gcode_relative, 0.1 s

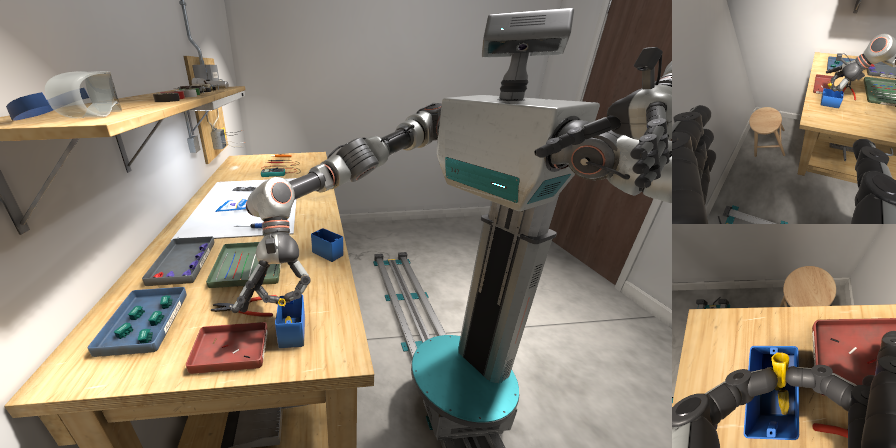R 773 81 96, 19 54 -82, 94 -33 0, 6, tips 0 -15 128, 23 91 139, 0 9 131, -23 83 143. L 352 366 414, 86 -12 -50, -19 -98 -9, 126, tips 0 76 145, 23 -74 147, 0 -74 147, -23 -74 147. Base. Camera 908 616 543, -40 -80 -44, -89 46 -2

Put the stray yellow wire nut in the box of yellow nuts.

T1 G91 G1 X0.2 Y0.1 Z-6.7 A0.0 B0.0 C0.0 S0.0
